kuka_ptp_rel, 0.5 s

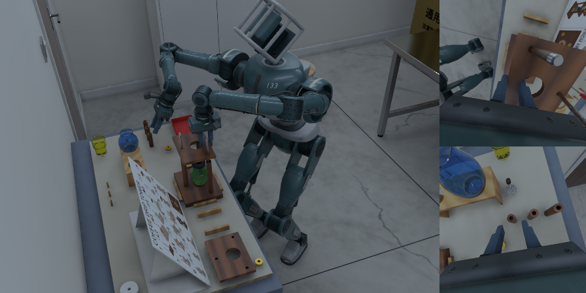R joints 108 76 -108 130 -116 84 85, 424 -348 111, 43 -24 -87, -50 -87 -1, 38. L joints 117 13 -100 80 -64 91 125, 467 15 223, 0 -1 -100, 87 -50 0, 23. Torso joints 306. Base. Camera 1401 987 1252, -57 -55 -61, -67 74 -5

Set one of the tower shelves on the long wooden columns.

L: PTP_REL {A1 -1.43, A2 0.37, A3 -0.91, A4 1.62, A5 -1.23, A6 -1.95, A7 0.74}
L: GRIP(11.8)
